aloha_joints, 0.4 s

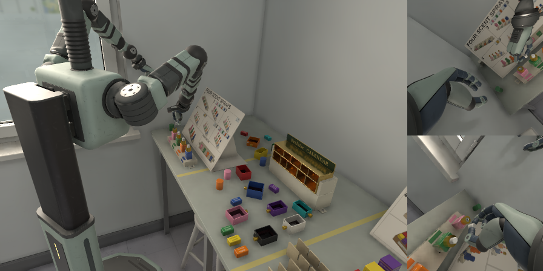R joints 112 2 31 86 0 -6 -55, 537 34 125, -1 0 -100, 50 87 -1, 2, tips 15 27 90, 16 48 92, 5 37 54, -8 35 49. L joints 146 5 -12 102 -27 -12 -29, 556 210 287, -1 0 -100, -86 50 0, 22, tips 12 -22 105, 20 -57 106, 5 -57 105, -8 -33 56. Torso joints 817. Base. Camera -420 -781 708, 74 50 -46, 57 -82 2
[2.544, 0.091, -0.211, 1.788, -0.477, -0.213, -0.506, 0.28, 0.012, -0.022, 0.105, 0.020, -0.057, 0.106, 0.005, -0.057, 0.105, -0.008, -0.033, 0.056, 1.947, 0.029, 0.545, 1.496, -0.003, -0.109, -0.959, 0.03, 0.015, 0.027, 0.090, 0.016, 0.048, 0.092, 0.005, 0.037, 0.054, -0.008, 0.035, 0.049, 0.817, 0.000, 0.000, 0.000]

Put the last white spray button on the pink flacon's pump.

[2.545, 0.089, -0.211, 1.790, -0.476, -0.212, -0.505, 0.27, 0.012, -0.022, 0.105, 0.020, -0.057, 0.106, 0.005, -0.057, 0.106, -0.008, -0.033, 0.055, 1.815, -0.088, 0.553, 1.263, 0.010, -0.163, -0.933, 0.00, 0.015, 0.032, 0.088, 0.016, 0.043, 0.090, 0.005, 0.037, 0.055, -0.008, 0.034, 0.049, 0.817, 0.000, 0.000, 0.000]
